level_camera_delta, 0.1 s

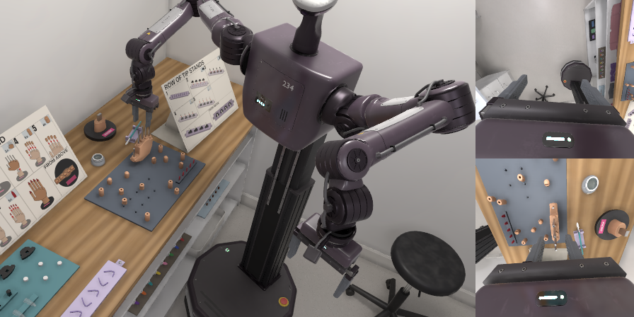R -197 1030 1298, 0 100 0, -91 0 41, 42. L 276 739 511, 0 100 0, -72 0 70, 110. Base. Camera 2064, 10 66 74, 99 -15 0

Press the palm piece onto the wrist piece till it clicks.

R499500501 L500500500500500500500
